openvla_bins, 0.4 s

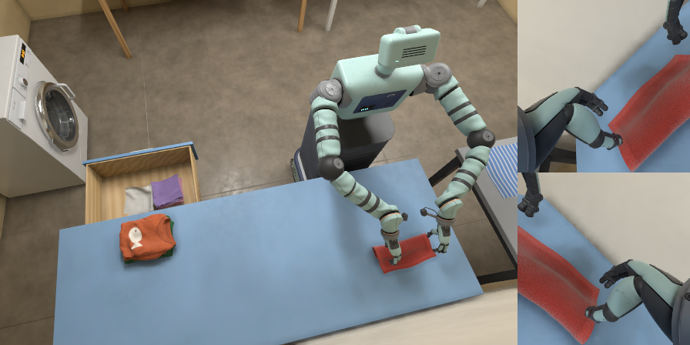R 530 325 1254, 8 47 88, 22 85 -48, 46, tips 13 10 104, 18 69 106, 4 69 105. L 712 288 1273, -6 50 86, -22 -85 48, 46, tips 12 -10 105, 18 -69 105, 3 -69 105. Base. Camera 2147, 0 -43 -90

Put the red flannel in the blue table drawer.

130 126 140 134 131 127 228 128 121 128 128 135 128 128 135 128 120 125 140 132 123 130 230 128 135 128 128 121 128 128 120 128 128 128 128
